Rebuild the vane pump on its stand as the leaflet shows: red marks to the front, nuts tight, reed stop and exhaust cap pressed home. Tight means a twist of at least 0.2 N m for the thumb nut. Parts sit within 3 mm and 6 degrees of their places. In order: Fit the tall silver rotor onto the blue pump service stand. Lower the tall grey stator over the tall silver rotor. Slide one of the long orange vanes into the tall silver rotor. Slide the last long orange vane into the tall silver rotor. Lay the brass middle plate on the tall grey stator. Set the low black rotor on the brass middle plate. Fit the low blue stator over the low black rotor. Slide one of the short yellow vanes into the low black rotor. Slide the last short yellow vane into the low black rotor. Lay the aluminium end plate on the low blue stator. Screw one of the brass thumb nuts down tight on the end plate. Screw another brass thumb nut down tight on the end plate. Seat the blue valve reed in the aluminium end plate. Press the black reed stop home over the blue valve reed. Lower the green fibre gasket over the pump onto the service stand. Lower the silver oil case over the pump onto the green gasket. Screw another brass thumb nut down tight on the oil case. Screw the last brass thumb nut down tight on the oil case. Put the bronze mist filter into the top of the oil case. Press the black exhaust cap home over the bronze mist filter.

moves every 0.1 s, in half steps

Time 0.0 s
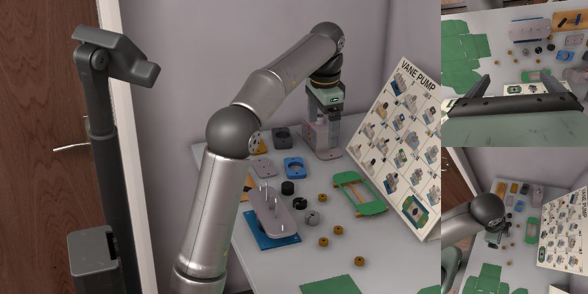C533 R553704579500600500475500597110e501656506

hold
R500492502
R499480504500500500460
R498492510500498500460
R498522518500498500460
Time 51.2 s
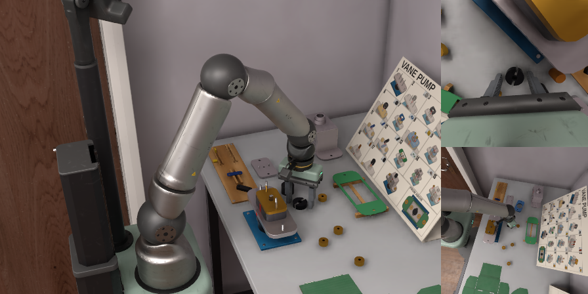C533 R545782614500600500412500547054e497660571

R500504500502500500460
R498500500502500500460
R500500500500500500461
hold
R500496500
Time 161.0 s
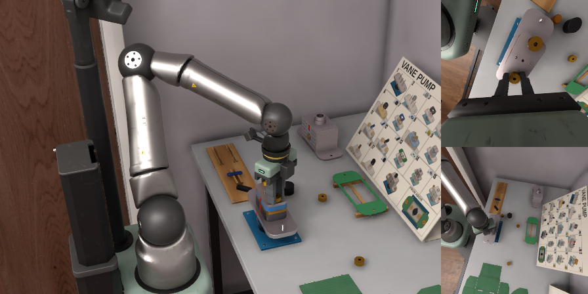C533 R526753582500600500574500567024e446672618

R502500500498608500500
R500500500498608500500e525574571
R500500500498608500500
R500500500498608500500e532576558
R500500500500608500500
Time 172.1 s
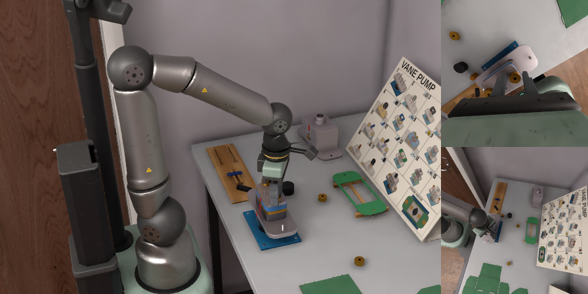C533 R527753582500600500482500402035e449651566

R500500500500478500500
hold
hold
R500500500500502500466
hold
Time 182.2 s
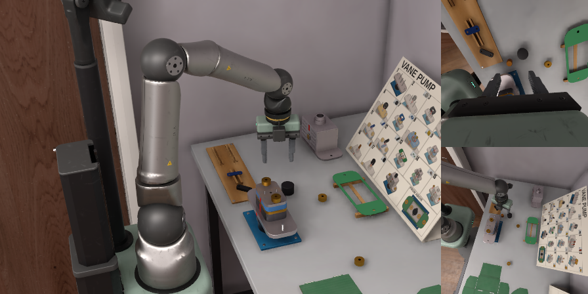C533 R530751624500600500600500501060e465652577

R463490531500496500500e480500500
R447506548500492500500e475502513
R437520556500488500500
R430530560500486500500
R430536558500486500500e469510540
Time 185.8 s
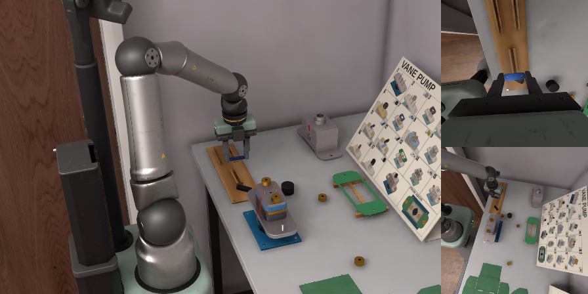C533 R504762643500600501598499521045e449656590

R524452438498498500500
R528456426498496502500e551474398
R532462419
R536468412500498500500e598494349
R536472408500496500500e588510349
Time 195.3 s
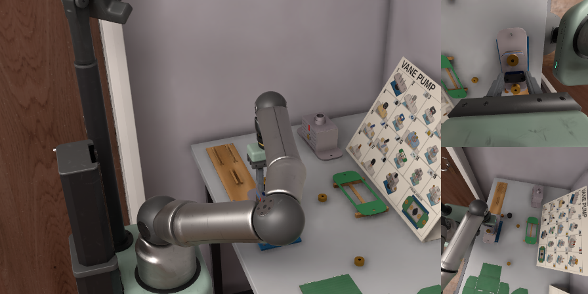C533 R524750590500600500403500474045e521703501

R500508500
R500510500502502500500
R500512500
R500512500500500500500
R500512500
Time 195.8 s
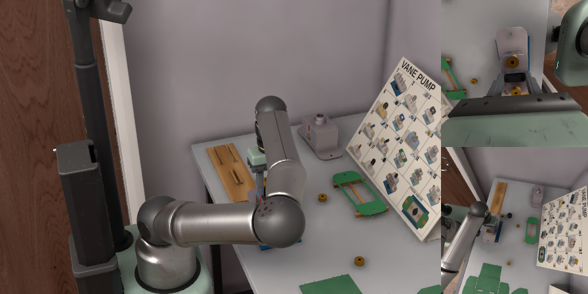C533 R524753590500600500403500475045e522704500

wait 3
R500506500
R500510500
R500514500
R500516500
R500516500
hold
R500510500
R500506500
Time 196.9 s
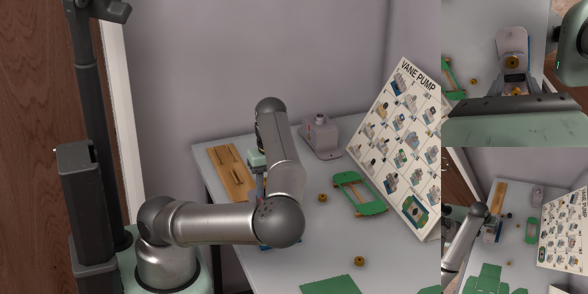C533 R524754590500600500403500475045e522704500

R500500500
R500496500e502504500
hold
R500494500
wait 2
R500494500500500500515
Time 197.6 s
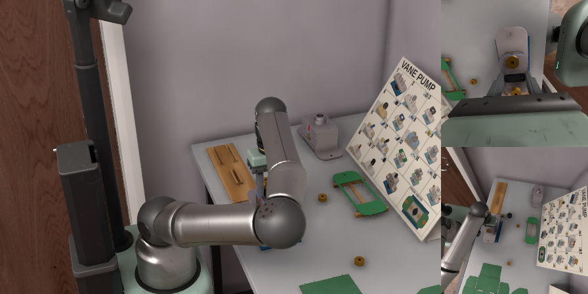C533 R524754590500600500403500475045e522705500

hold
hold
hold
R500494500
R502478500
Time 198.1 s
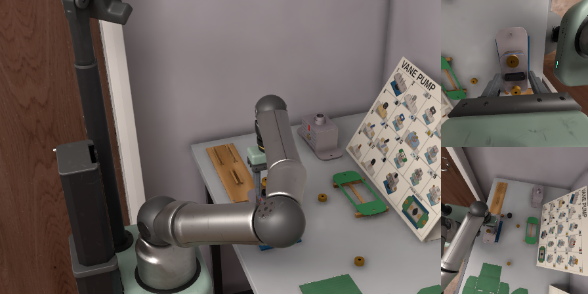C533 R524752590500600500403500475060e522704500

R511468505
R526470514
R544480524
R561490532e529500535
R576502537e536508543
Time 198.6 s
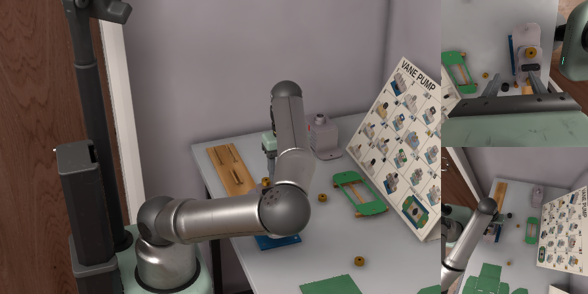C533 R536746596499600500403499475060e525702506

R585512543500498498500e539512547
R588518546500498498528e540514552
R590522546500498498500e540516554
R588526546e537518555
R588528546500498498500e535522557
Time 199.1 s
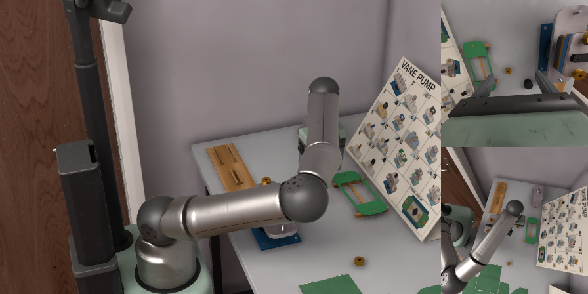C533 R560751608500600500404500473088e536706521

R588532546e534526559
R586536545500498498500e532528558
R579540542e529528555
R570544536e524530548
R559546529500498498500
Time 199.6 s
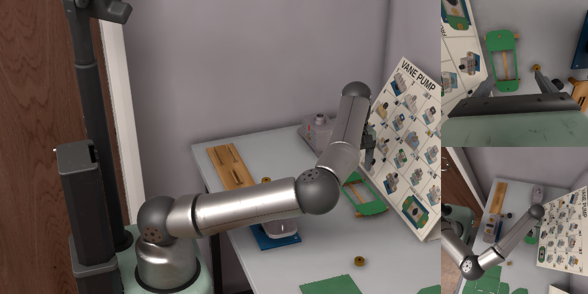C533 R582762619500600500404500472088e544714536

R546548524
R529544517
R515538507
R505526503
hold
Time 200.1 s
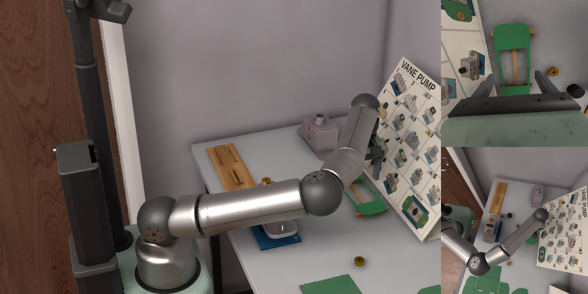C533 R587772622500600500404500471088e547719541

hold
hold
hold
Re498490502
Re487456505
Re477430511
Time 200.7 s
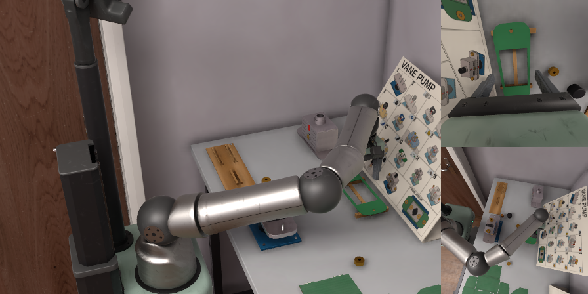C533 R587772622500600500404500471088e546715542

Re472424516
R500500500e471426522
Re469430528
Re467436532
Re466442536
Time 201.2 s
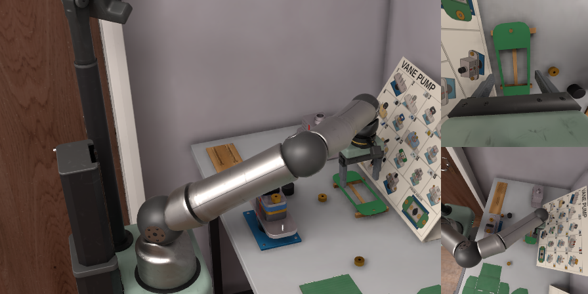C533 R587772622500600500404500471088e538695549

Re467448538
Re469452540
Re468458542
Re468462544
Re467466546
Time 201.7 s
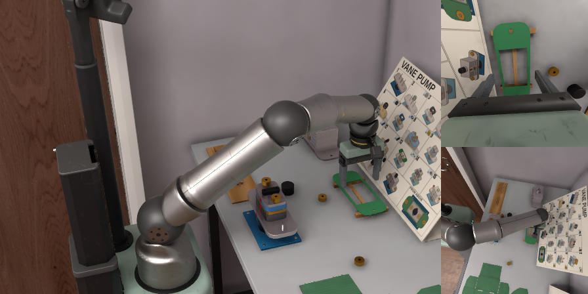C533 R587772622500600500404500471088e529683560

Re469472547
Re472476545
Re474480544
hold
Re494496511
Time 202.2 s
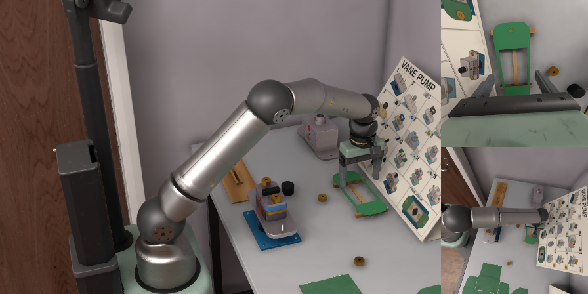C533 R587772623500600500404500471088e522677571

hold
R500500500
hold
R500504500
R500514500
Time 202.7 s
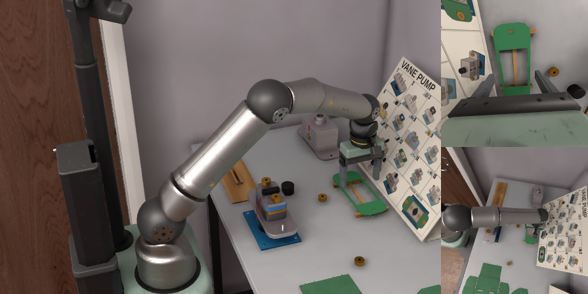C533 R587772622500600500404500471088e522677571

R500526500
R500532500
R500530498
R500524498
R500518500502500502500
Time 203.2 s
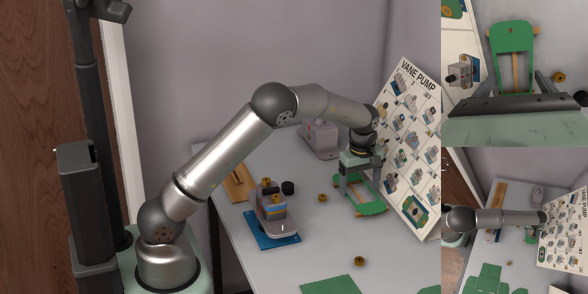C533 R587780622500600500404500471088e524679572

hold
R500502500500500500500
R498500500500500500460
R500500500500500500460
R500500498500500500460
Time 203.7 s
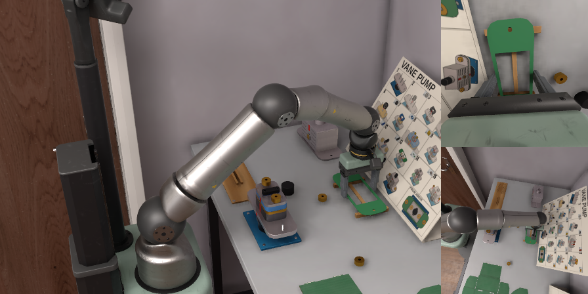C533 R587781622499600500404500471079e525680572

R500500500500500500490
R500500500500500500490
R500488500500500500490
R500468500
R495452497
